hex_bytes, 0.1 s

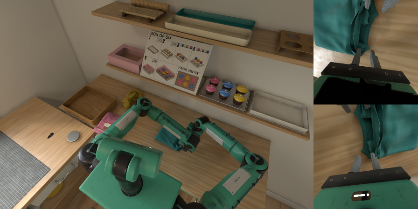R 254 1049 624, -23 96 13, -84 -27 47, 31. L 191 1048 519, -13 95 29, 84 26 -47, 28. Base. Camera 1091, 0 75 66, 100 0 0

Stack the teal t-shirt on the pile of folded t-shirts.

7FC8137DF86A809804AE98097F87E479C80A7F5B08800800800
